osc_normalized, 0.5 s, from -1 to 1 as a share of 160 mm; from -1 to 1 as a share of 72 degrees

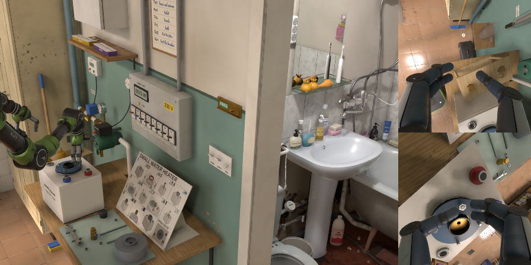R 580 53 237, -20 -25 -95, -63 -71 32, 18, tips 0 -18 130, 12 17 131, -12 17 131. L 550 440 296, 31 14 -94, 87 -44 22, 42, tips 0 30 146, 12 -28 146, -12 -29 147. Base. Camera -408 -1610 1207, 68 62 -40, 67 -74 1

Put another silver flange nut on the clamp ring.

[-0.334, -0.530, 0.041, 0.140, -0.282, 0.032, 0.69, 0.000, 0.000, 0.000, 0.000, 0.000, 0.000, 0.000, 0.000, 0.000, -0.001, -0.001, 0.001, 0.000, 0.000, 0.000, 0.33, 0.000, 0.000, 0.000, 0.000, 0.000, 0.000, 0.000, 0.000, 0.000, 0.000, 0.000, 0.000]
